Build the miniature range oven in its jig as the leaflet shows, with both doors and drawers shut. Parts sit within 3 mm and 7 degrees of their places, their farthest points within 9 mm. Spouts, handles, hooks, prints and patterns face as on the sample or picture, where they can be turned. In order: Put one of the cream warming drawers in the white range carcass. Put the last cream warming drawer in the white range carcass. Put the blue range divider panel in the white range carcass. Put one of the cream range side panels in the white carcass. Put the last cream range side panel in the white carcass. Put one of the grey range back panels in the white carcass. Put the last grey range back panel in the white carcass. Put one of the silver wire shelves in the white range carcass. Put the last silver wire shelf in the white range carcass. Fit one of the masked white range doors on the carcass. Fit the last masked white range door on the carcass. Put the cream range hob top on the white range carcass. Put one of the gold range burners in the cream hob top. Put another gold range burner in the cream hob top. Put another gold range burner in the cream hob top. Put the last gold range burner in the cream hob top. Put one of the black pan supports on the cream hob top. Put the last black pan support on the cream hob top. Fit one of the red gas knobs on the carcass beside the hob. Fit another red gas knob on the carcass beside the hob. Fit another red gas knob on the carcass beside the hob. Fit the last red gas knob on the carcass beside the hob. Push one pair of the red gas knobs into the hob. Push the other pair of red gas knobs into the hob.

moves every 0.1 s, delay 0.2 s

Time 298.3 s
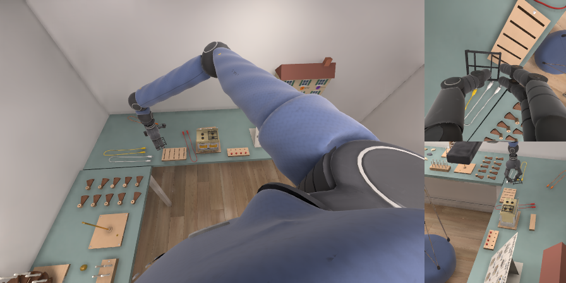C553 R410704398500600500547501412016t500480676i515518678m485518678e505565392

R549479495499509499500
R550481497499509499500
R551484500499509499500
R551485504499509499500e549490503
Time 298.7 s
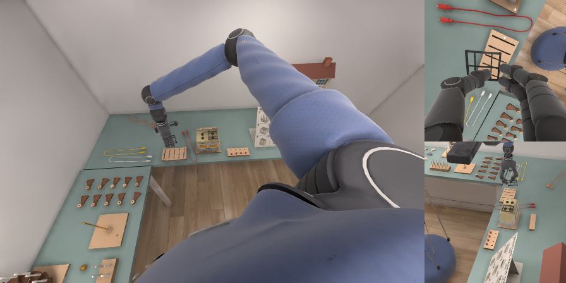C553 R430694395500600500536501407016t500480676i515518678m485518678e526557397

R551487507499509499500
R550490509499509499500
R547495511499509498500
R542498513500508498500
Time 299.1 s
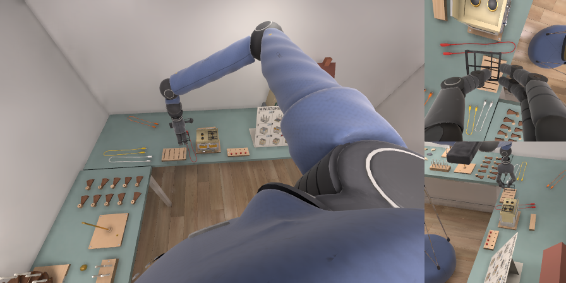C553 R455688397500600500521500402016t500480676i515518678m485518678e554553398

R533502511500506499500e528500497
R525506509500505500500e519501498
R516507506500503499500e512506498
R510508504500502499500e507507498
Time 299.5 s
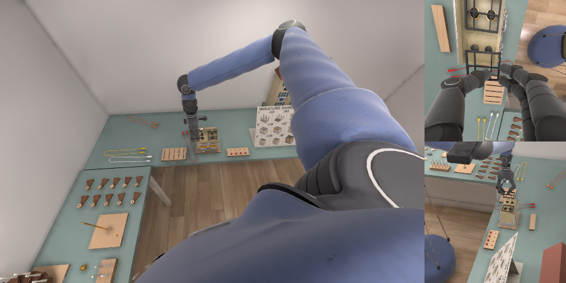C553 R471687402501600499510499401016t500480676i515518678m485518678e567551397

R506507501e504507499
R503503501e501504500
R502503498e500505500
R500499499e502502500
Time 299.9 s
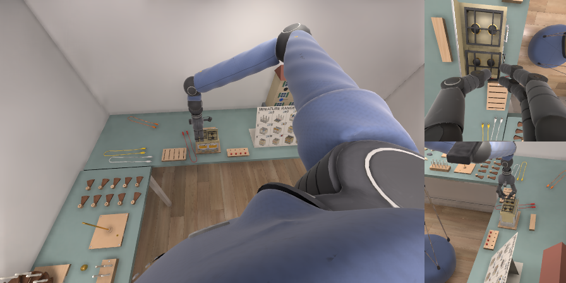C553 R476692404502600499508499400016t500480676i515518678m485518678e569555396

Re501500499
hold
hold
hold
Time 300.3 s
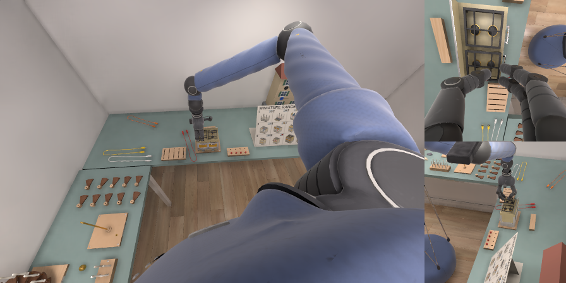C553 R476692405502600499508499400016t500480676i515518678m485518678e569554396

hold
hold
hold
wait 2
R500501499501501500500
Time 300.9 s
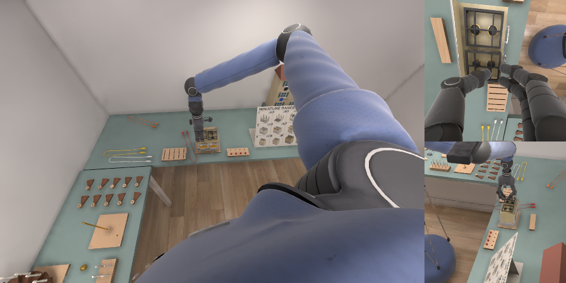C553 R476693405502600499508499400016t500480676i515518678m485518678e569555396

R500503499
R500504499
R499503499
R499502499
R500501499
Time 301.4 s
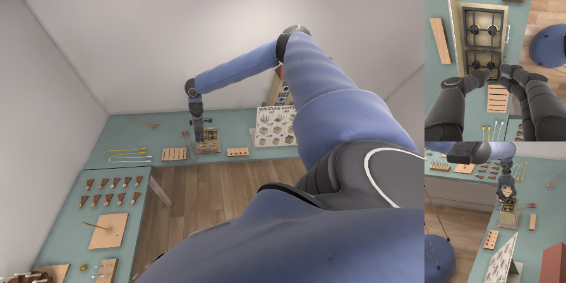C553 R476695405502600499507499400016t500480676i515518678m485518678e569556396

R500500499
hold
hold
hold
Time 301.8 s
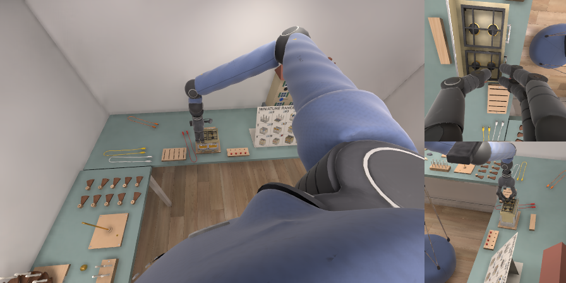C553 R476696405502600499507499400016t500480676i515518678m485518678e569556396

hold
R500498499t500503499i500498499m500498499
R500497499t500499500i500499500m500499500
Rt500498500i500502500m500502500
Rt500497500i500503500m500503500
Ri500504500m500504500
R499498499
R499493499m500502500
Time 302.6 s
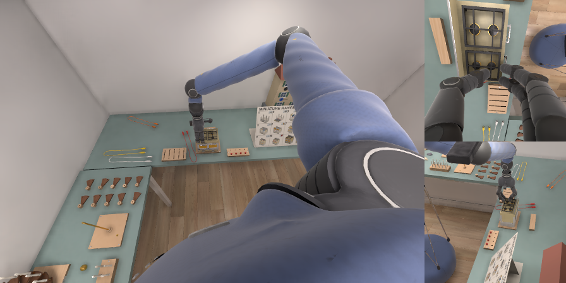C553 R476695405501600499507499400020t500477677i515519678m485519678e569556396

R500489498
R500487498
R499487498
R499490498
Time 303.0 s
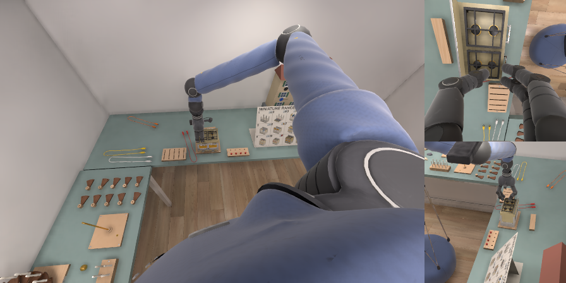C553 R476693405502600500507499400024t500476677i515522678m485522678e569555396

R499494498
R499496499
hold
R500498498
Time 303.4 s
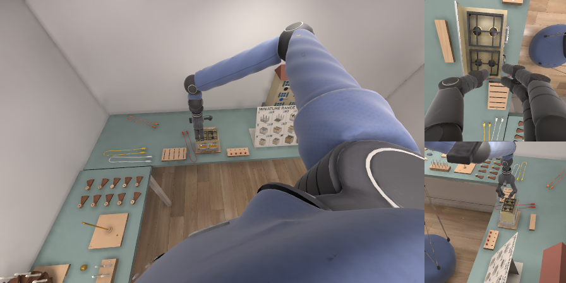C553 R476689405501600500507499400024t500476677i515522678m485522678e570553396

R500498498
hold
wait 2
R499495499
R500491498
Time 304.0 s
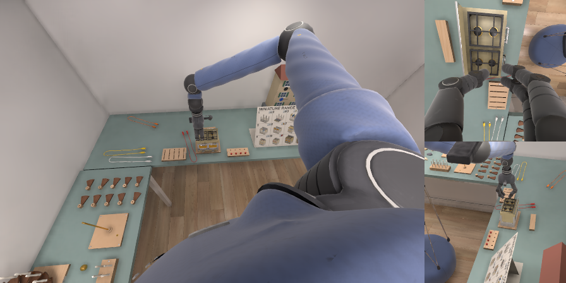C553 R476689405502600500507499400024t500476677i515522678m485522678e570553396

R500490498
R500491499e501495500
R499493499e499496501
hold
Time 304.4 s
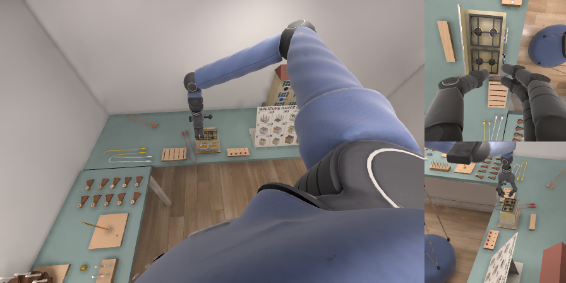C553 R476685405501600500507500400024t500476677i515522678m485522678e571550396

hold
hold
Rt500499500i500501500
Rt500490504i500510503m500510503
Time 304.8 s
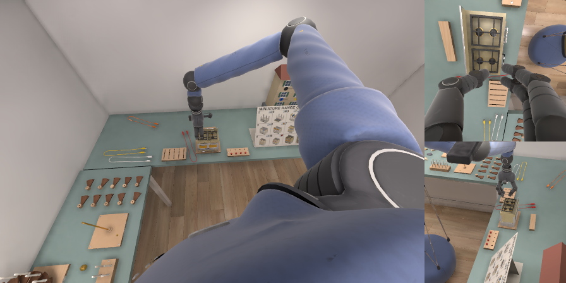C553 R476685405502600499507499400024t500476677i515522678m485522678e571550396

Rt500472507i500532506m500532506
Rt500447503i500550503m500551503
Rt500445496i500551497m500551497
Ri500536494m500536494
Rt500482495i500521495m500521495
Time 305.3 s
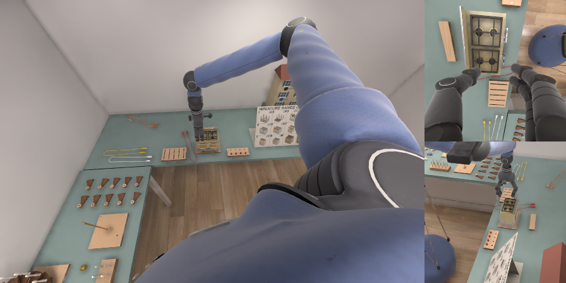C553 R476685405502600500507499400083t500447684i515552684m485552685e571550396

Rt500493497
Rm500504499
Rt500503500i500496500m500496500
R500495499t500512500i500488500m500488500
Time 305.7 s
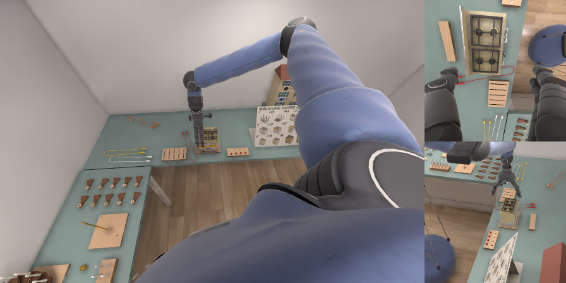C553 R476685405502600500507499400152t500409677i515590678m485591678e571550396

R500491499t500513500
R500490498t500510499i500490499m500490499
R499491498t500507499i500490499m500490499
R499493498t500506500i500489500m500489500
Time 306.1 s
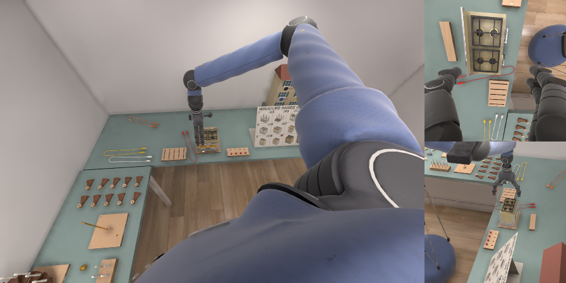C553 R476683405501600500507499400135t500421677i515578679m485579679e571549396

Rt500506500i500488500m500488500
Rt500506500i500488500m500488500
Rt500507500i500488500m500488500
Rt500508500i500488500m500488500
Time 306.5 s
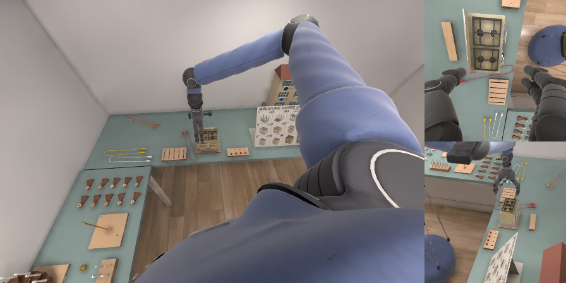C553 R476681405501600500507499400113t500429677i515565678m485565678e572548396

Rt500508500i500488500m500488500 B498500501
Rt500509500i500488495m500488496 B491498503
R500498498t500509500i500488490m500488490 B480496506
Rt500510500i500487483m500487484 B468494510
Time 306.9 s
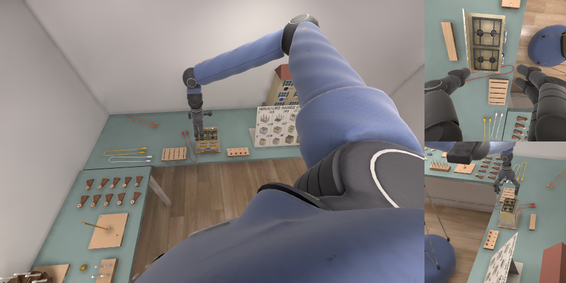C553 R476681405502600499507499400092t500437677i515552678m485552678e572548395

Rt500509500i500489487m500489486 B458492514
Rt500512492i500490492m500489492 B451491516
Rt500512488i500490498m500490498 B444490518
Rt500512484i500487499m500488499 B438488519
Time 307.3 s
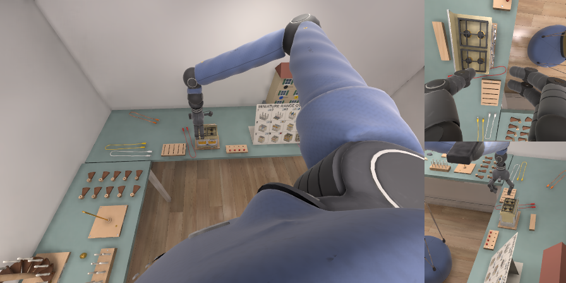C553 R477681404501600500507499400061t500450676i515533661m485533661e574548393

Rt500511489i500488500m500488500 B437487520
Rt500509494i500495500m500495500 B436488520
Rt500507498i500495500m500495500 B438489520
Rt500505500m500496500 B441489519
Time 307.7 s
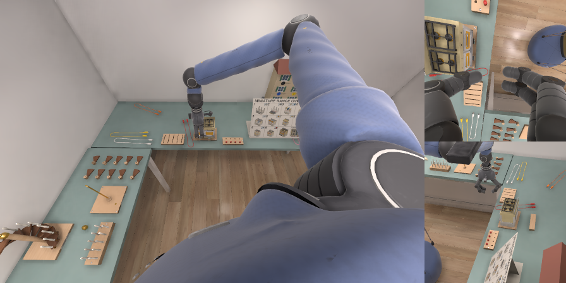C553 R477681405502600500507499400034t500465660i515521660m485521660e572548396

Rt500505500 B448490517
Rt500507500 B455491514
R499500500t500507500 B464493511
Rt500506500 B476496507
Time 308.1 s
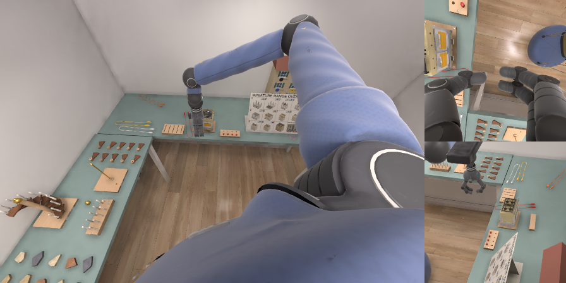C553 R476681406501600500507500400021t500473659i515516660m485516660e571548397

Rt500505500 B487498504
Rt500501499i500499499m500499499
Rt500502499i500497499m500498499
Rt500501500i500499500m500499500
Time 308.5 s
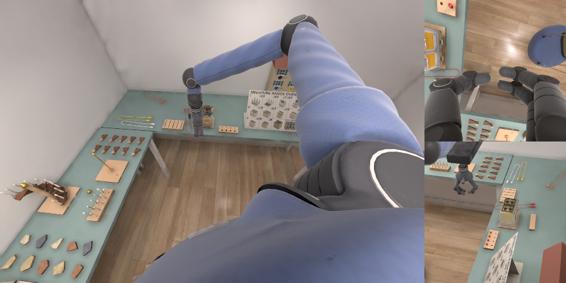C553 R475681406501600500507500400012t500481659i515516660m485515660e570549397

Rt500502499i500499499m500499499
Rt500501501i500501501m500501501
hold
hold
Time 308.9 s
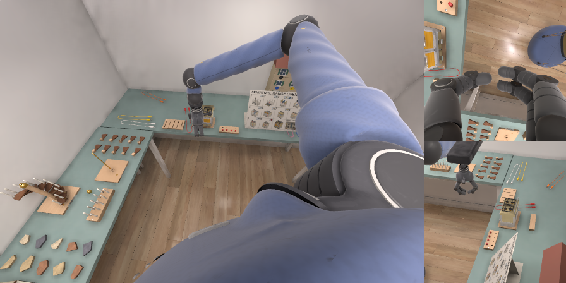C553 R476681405502600499507499400010t500482658i515514659m485514660e572548395

Rm500501500
hold
hold
R505499502500498500500
